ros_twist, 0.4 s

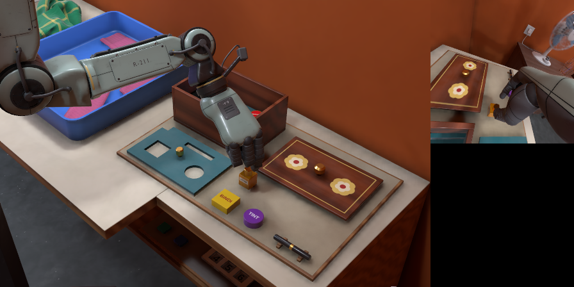R 433 -131 88, 18 -1 -98, -4 -100 0, 15, tips 19 32 149, 20 80 150, 8 53 89, -13 48 79. Camera -92 -892 891, 39 67 -64, 86 -51 0

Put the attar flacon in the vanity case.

twist: {linear: {x: -0.001, y: 0.000, z: -0.046}, angular: {x: 0.00, y: 0.00, z: 0.00}}
gripper: {position: 0.015}
thumb: {thumb_x: 0.000, thumb_y: 0.000, thumb_z: 0.000}
index: {index_x: 0.000, index_y: 0.000, index_z: 0.000}
middle: {middle_x: 0.000, middle_y: 0.000, middle_z: 0.000}
ring: {ring_x: 0.000, ring_y: 0.000, ring_z: 0.000}
